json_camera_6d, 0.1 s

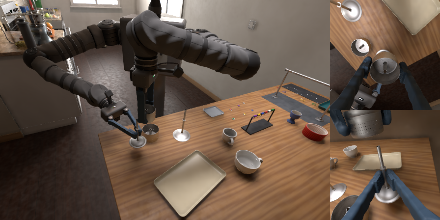R -108 89 631, 73 61 -32, -64 42 -65, 5. L -63 8 559, -6 81 58, -26 55 -80, 58. Camera 553, 6 -81 -58
{"right": {"position": [-0.108, 0.089, 0.631], "rotation": [0.256, -0.677, -0.690, -0.637, 0.419, -0.647], "gripper": 0.005}, "left": {"position": [-0.063, 0.008, 0.559], "rotation": [0.965, 0.198, -0.173, -0.255, 0.550, -0.795], "gripper": 0.058}}

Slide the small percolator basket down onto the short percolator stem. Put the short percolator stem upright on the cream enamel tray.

{"right": {"position": [-0.108, 0.089, 0.631], "rotation": [0.256, -0.676, -0.691, -0.638, 0.418, -0.646], "gripper": 0.000}, "left": {"position": [-0.080, 0.008, 0.563], "rotation": [0.965, 0.198, -0.174, -0.256, 0.549, -0.795], "gripper": 0.052}}
